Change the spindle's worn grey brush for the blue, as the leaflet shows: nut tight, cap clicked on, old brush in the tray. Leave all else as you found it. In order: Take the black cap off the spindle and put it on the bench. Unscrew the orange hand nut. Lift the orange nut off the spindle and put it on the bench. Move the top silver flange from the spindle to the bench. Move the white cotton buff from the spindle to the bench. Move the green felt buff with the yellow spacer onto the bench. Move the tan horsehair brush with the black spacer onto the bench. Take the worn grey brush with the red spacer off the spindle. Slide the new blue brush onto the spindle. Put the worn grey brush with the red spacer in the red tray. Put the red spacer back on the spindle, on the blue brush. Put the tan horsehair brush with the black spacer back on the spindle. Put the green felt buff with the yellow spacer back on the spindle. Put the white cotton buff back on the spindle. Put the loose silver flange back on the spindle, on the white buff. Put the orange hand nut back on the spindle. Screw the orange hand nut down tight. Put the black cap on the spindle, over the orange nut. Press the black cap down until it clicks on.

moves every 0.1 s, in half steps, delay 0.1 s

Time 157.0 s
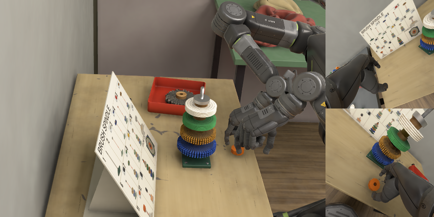C531 R579745616500600500400500496038t515510624i515583626m506544574r490540566l479539560e569667681 L571696536500600501600500504035t515488624i515419625m506456574r490460566l478461559e649685493

R504530501t500503500i500498500
R503536500t500505500i500495500
R501528501
R501514501i500498500
Rt501508499i501492499m500500499r500500498l500500499
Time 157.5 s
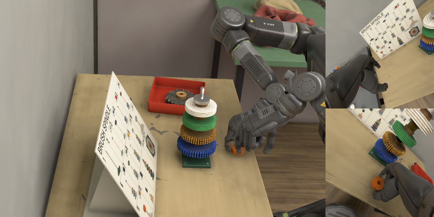C531 R580752616500600500400500496032t515515624i515579626m506544574r490540566l479539560e569671679 L571696536500600501600500504035t515488624i515419625m506456574r490460566l478461559e649685493

Rt500501500i500498500m500500501r500501500l500501500
Rt500506500i500492499m500500499r500500499l500500499
Rt501511499i501488498m500500497r500500497l500500497
Rt501517497i502483496r500500497
Ri502485497m500500497r500500497l501500497
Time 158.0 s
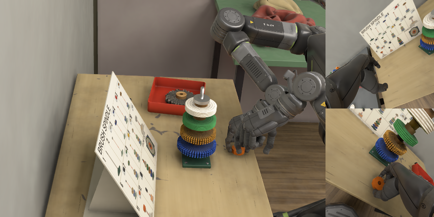C531 R580752616500600500400500496023t515520624i515572625m507544572r490540563l479539557e569671679 L571696536500600501600500504035t515488624i515419625m506456574r490460566l478461559e649685493

Rt501517497i502484497m500500497r500500497l501501498
Rm500500497l501501498
Rm500500497r500500497l500500498
Ri501483496m500500497l500500498
R500488503m500500497r500501497l500500498
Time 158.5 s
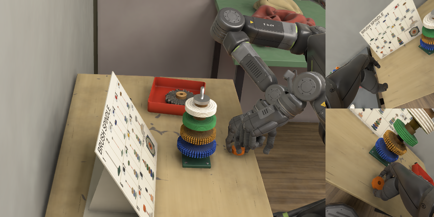C531 R580752616500600500400500496022t515521624i516572625m507544567r490540559l479540554e569671679 L571696536500600501600500504035t515488624i515419625m506456574r490460566l478461559e649685493

R500470503
R499442501500496500500m500501498l500501499
R494418500500488500500
R490400499500482500500m500501498r499501499l500501499
R487390499500480500500
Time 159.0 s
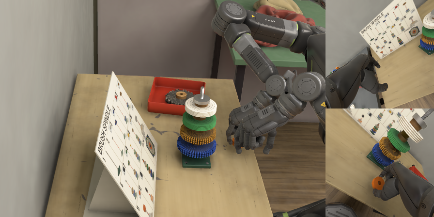C531 R579740616500600500400500491023t515521624i514572625m507545564r490541557l479541552e571661685 L571696536500600501600500504035t515488624i515419625m506456574r490460566l478461559e649685493

R484386499500478500500
R484386499500478500500r500502499l500501500
R486386497500478500500
R486386497500478500500
R484386499500478500500
